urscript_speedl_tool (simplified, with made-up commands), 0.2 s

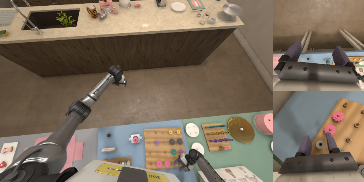R 330 920 -280, -60 60 -53, -67 0 75, 45. L -142 730 353, 0 100 0, 99 0 -15, 94. Base. Camera 1002, 0 93 36, 100 0 0

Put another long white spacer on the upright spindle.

right: speedl(in_tool([-0.028, 0.001, 0.022, 0.00, 0.00, 0.00]), a=5)
right: rq_move(132)
left: speedl(in_tool([0.000, 0.000, 0.000, 0.00, 0.00, 0.00]), a=5)
left: rq_move(0)
set_base([0.000, 0.000, 0.00])
